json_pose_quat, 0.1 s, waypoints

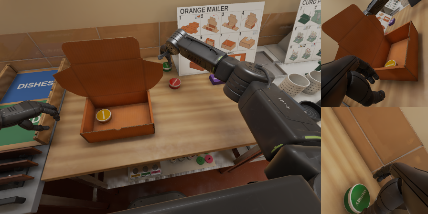R 743 -153 60, 16 -14 -98, 96 26 12, 74, tips 12 -4 105, 20 82 105, 5 82 105, -8 33 55, -18 33 50. L 402 285 129, 15 -15 -98, -66 73 -21, 24, tips 13 -22 104, 17 -58 105, 4 -58 105, -11 -58 102, -23 -60 92. Base. Head -10 54. Camera 126 -11 519, 58 -10 -81, -17 -98 0
{"right": {"position": [0.743, -0.153, 0.060], "rotation": [0.106, 0.608, 0.787, -0.005], "gripper": 0.074, "thumb": [0.012, -0.004, 0.105], "index": [0.020, 0.082, 0.105], "middle": [0.005, 0.082, 0.105], "ring": [-0.008, 0.033, 0.055], "little": [-0.018, 0.033, 0.050]}, "left": {"position": [0.402, 0.285, 0.129], "rotation": [0.043, -0.358, 0.928, -0.095], "gripper": 0.024, "thumb": [0.013, -0.022, 0.104], "index": [0.017, -0.058, 0.105], "middle": [0.004, -0.058, 0.105], "ring": [-0.011, -0.058, 0.102], "little": [-0.023, -0.060, 0.092]}, "base": [0.000, 0.000, 0.000], "head": [-0.174, 0.943]}

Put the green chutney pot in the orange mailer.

{"right": {"position": [0.741, -0.152, 0.018], "rotation": [0.108, 0.606, 0.788, -0.005], "middle": [0.005, 0.083, 0.105], "ring": [-0.008, 0.034, 0.055], "little": [-0.017, 0.033, 0.049]}, "left": {"position": [0.402, 0.285, 0.130], "rotation": [0.042, -0.354, 0.929, -0.096], "thumb": [0.013, -0.021, 0.104]}, "head": [-0.177, 0.939]}
